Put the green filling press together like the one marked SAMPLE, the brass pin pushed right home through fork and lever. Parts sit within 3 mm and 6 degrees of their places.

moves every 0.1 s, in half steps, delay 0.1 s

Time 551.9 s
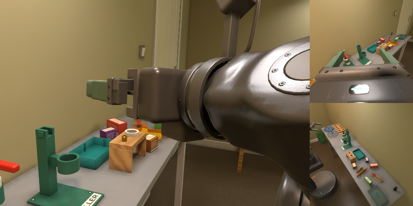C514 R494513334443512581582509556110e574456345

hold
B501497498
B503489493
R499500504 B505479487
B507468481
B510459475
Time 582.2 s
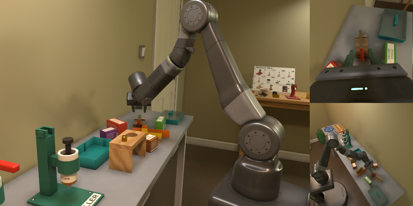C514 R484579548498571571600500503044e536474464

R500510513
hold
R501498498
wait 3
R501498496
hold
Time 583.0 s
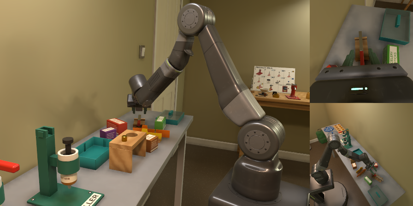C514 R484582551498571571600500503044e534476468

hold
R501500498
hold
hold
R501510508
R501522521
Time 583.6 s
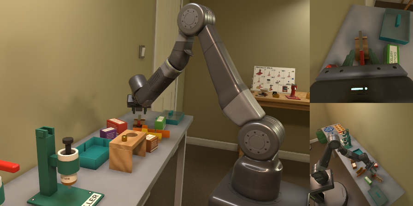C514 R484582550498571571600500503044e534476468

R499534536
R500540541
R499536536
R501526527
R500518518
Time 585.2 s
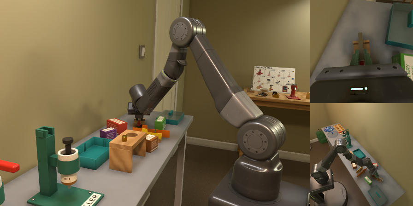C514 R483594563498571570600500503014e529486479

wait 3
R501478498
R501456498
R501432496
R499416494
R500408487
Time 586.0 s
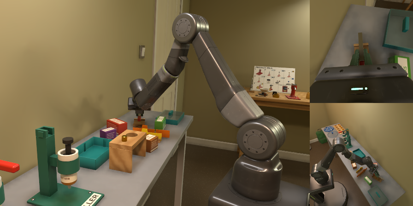C514 R483586563498571570600500503014e532482476

R499410479
R497420459
R497434441500498500500
R491452426497486497500
R489468416493474496500
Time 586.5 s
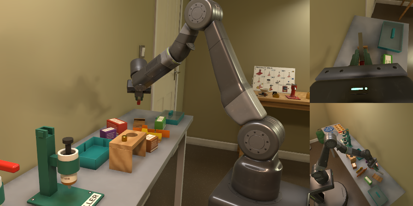C514 R482564554497571570600500504014e540471463

R489482403491472498500
R488488392494474498500
R487490386496476499500
R486490385496476499500
R487490386496476499500
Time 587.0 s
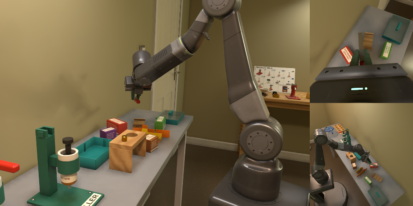C514 R479559527483575564596499527014e551463448

R487492386496478499500
R487492386496478499500
R487490386497476500500
R487490386497476500500
R487490386497476500500
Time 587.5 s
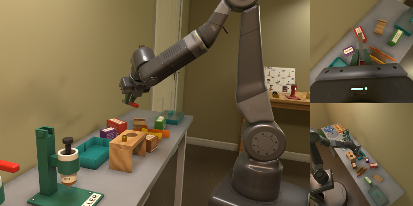C514 R475557496470577557588499548014e562459437

R487490386497476500500
R487490386499476502500
R487492386499476502500
R486490385499476502500
R486490385499476502500
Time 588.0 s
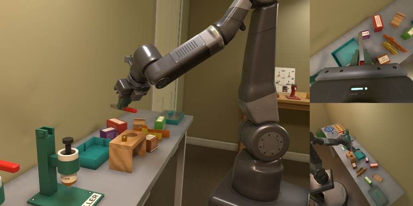C514 R471554465458577548575500566014e570457430

R487490386500476503500
R486490388500476503500
R485490386500476503500
R486490385502476504500
R486488385501476506500
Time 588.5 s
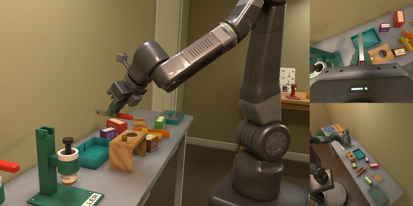C514 R468552434447576538558500581014e573457426

R486488385501476506500
R486488388502478504500
R487490393503476505500
R485492402503476505500
R484498422502482504500
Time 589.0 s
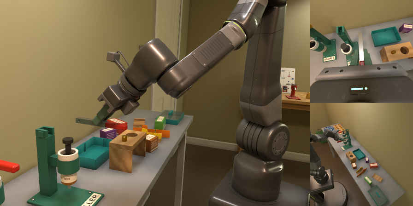C514 R464549403437573527539500592014e570457421

R480508445500490503500
R473516473500494503500
R469522493
R472514506
R478504508
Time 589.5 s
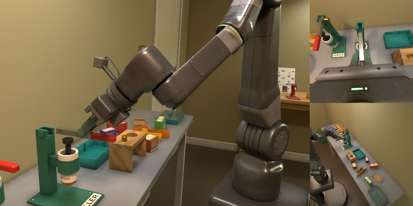C514 R458552390433571521530500595014e563460414

R491498505
hold
hold
R502498501
hold
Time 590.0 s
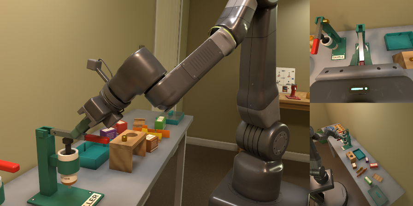C514 R455553391433571521530500595014e561460414

hold
R502498504
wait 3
R500498503
R496496505
R492496506
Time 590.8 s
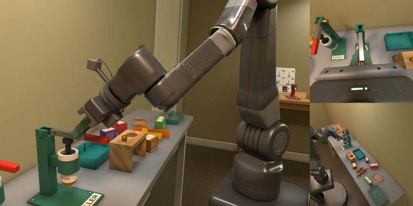C514 R455553392433571521530500595014e561460414

R492498506
R492498506
R492498504
R492500504
R492502504
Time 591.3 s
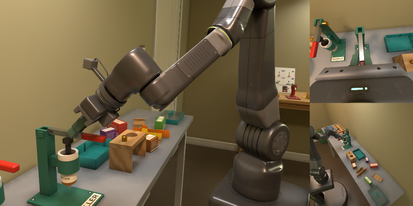C514 R452553393433571521530500595014e559461414

R492502506
R492500506
R492500504
R493500502
R492500504
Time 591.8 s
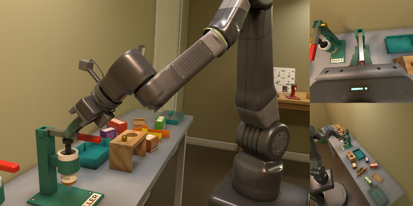C514 R449554394433571521530500595014e557461413

R493502505
R493502505
R493500505
R495500503
hold
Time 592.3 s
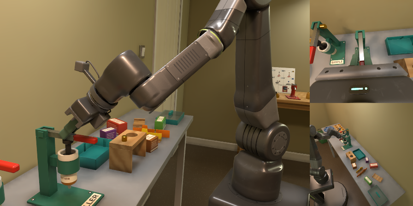C514 R447554394433571521530500595014e555462413

R500498503
hold
hold
R500500503499500502530
hold
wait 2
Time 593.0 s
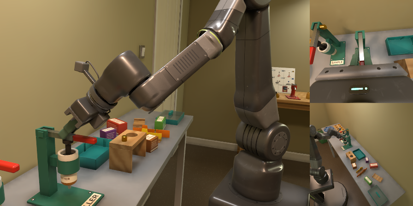C514 R447555395433571521530500595022e555462413

hold
hold
R508492499
R519480495
R539464493
R559448497
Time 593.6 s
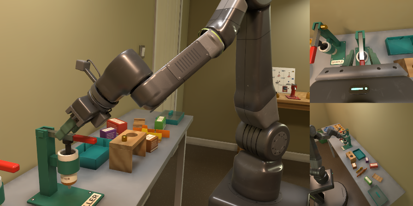C514 R448553394432571521530500595044e557461413

R573454516500506497500
R576480547498514496500
R572506570498520496500
R568520584498522496500
R565526587500522497500
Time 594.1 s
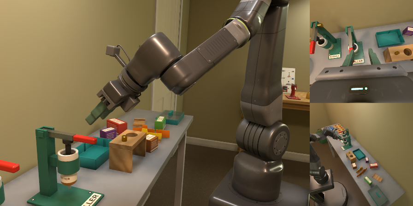C514 R466546402436572526538501592044e573457422

R565526587500520497500
R565526587500520497500
R564526586500522497500
R550528577500518497500
R528534564501514498500
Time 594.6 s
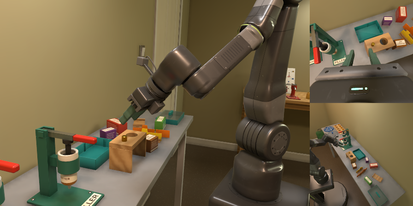C514 R484553425444574537556500583044e585456430

R508534548500508500500
R493530531
R492520516
hold
R499500502
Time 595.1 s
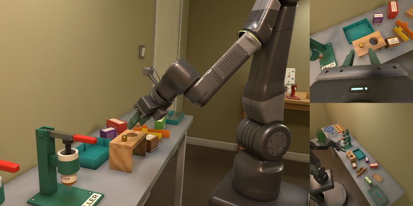C514 R486561437447574540561500580044e582456429

hold
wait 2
R492512506
R481524513
R471538520
R468542523
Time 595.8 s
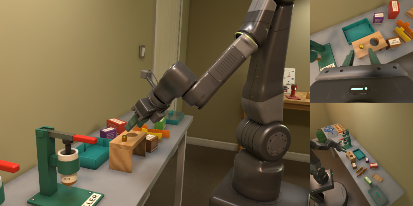C514 R484564438447574541561500580044e578456428

R472538521
R479530516
R486522514
R490514510
R496508505
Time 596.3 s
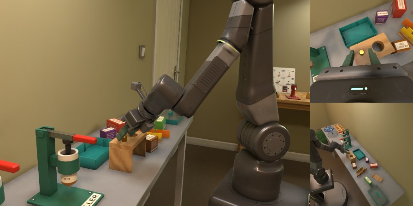C514 R477573443447574541561500579044e564458427

hold
R502498501
R502498501500502500460
R502498501500502500460
R500500500500500500460
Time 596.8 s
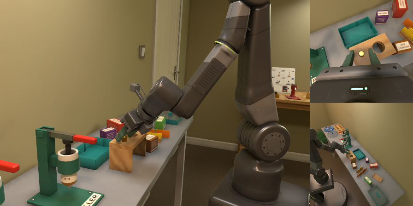C514 R477574444447574541561500579044e562459427

hold
hold
R502498501500500500477
hold
hold
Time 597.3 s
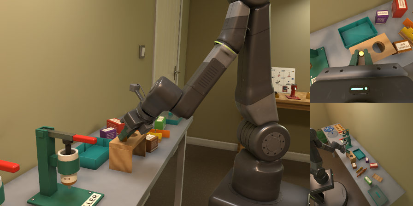C514 R477574444447574541561500579016e562459427

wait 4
R500480500
R500458500
R500434500
R500420500499500502500
R493426496492502504500
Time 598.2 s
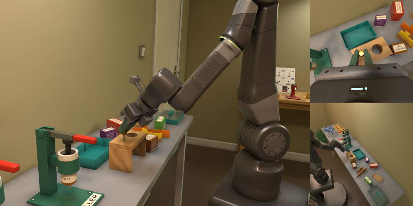C514 R476566444447574541561500579016e570457427

R484444492481506508500
R470470486464508512500
R463492482450512516500
R457504480445514514500
R455506479443514513500
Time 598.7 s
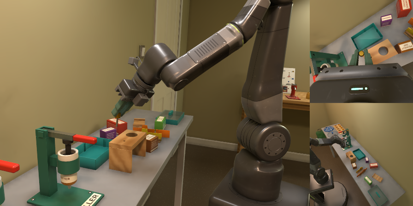C514 R470554441442578524565525572016e579456429

R458506479443514510500
R458506479442516504500
R458506476440514500500
R458506476440514497500
R459502474441512496500
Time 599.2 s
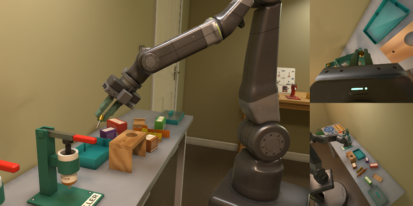C514 R458556435438578490570561538016e570457430

R461500475441510493500
R459500477439510489500
R459500477440510485500
R464500478441508483500
R468500476447506482500
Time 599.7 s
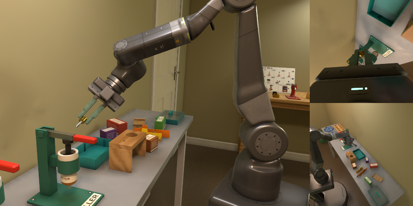C514 R446556429441568456577563494016e554461435

R473500467462504487500
R477500458479502491500
R484498456491502495500
R491498464
R495498481
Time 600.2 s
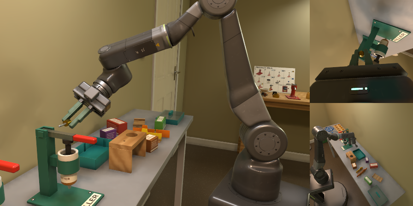C514 R438557419446558439583550474016e543465437

hold
hold
hold
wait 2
R506498499
hold
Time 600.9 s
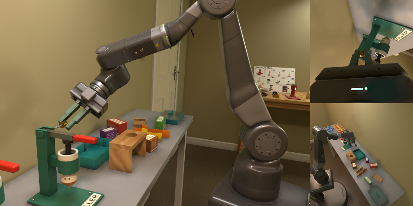C514 R438557417446558439583550474016e543465436

hold
hold
R499498489
R495498481
R495498478
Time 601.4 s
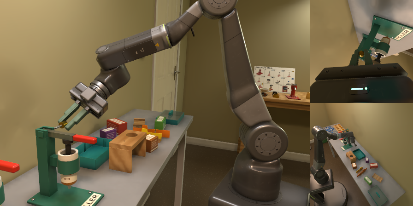C514 R437557415446558439583550474016e543465436

R496498483
R497498485
R498498483
R497498482
R493498476
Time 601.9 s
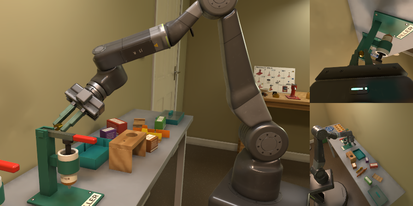C514 R436557411446558440583550474016e542465434

R493498471
R493498471
R494498472
R495498475
R496498476499498502500
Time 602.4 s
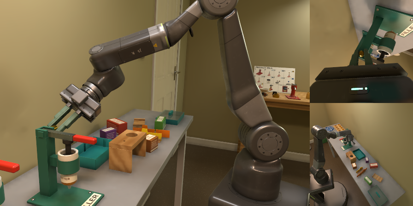C514 R434557406446559440583550474016e541465432

R497498479
hold
hold
R495498478
R495498475
R494498472
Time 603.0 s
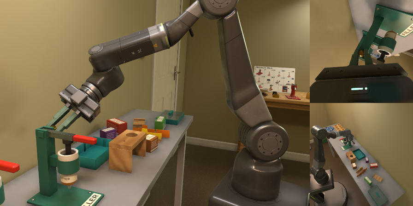C514 R434557405445559440582550474016e541466431

R493498471
hold
hold
hold
R497500482
R499500486
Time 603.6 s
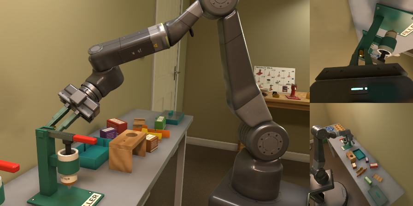C514 R434557405445559441582550474016e541466431

R501498493
R502500494497498500528
R502500494
hold
hold
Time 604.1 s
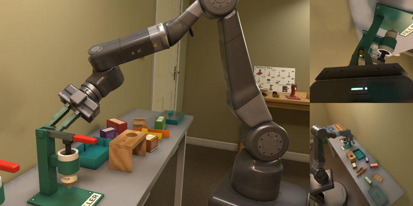C514 R434557405445559440582550474016e541465431

R495496496
hold
R500498500
R511488512
R524476525
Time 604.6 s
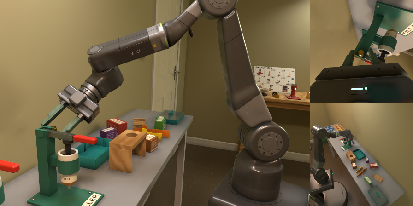C514 R434557404446558439583550474044e541466431

R538462539
R547450549
R551446555
R549450551
R536462538
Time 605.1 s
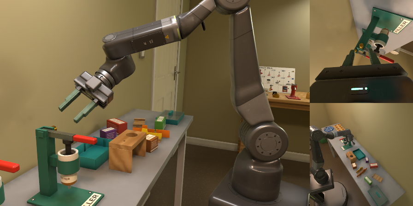C514 R443547415446558439582550474044e553461434

R524476525
R511490512
hold
hold
hold
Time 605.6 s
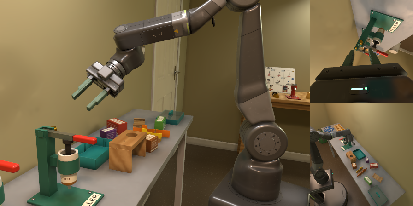C514 R449541421446558439583550474044e560459435

hold
hold
hold
hold
hold
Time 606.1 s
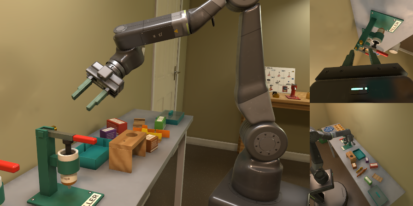C514 R449541421446558439583550474044e559459435

hold
hold
hold
hold
hold
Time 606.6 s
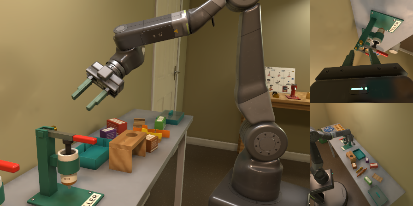C514 R449541421446558439583550474044e559459435

done
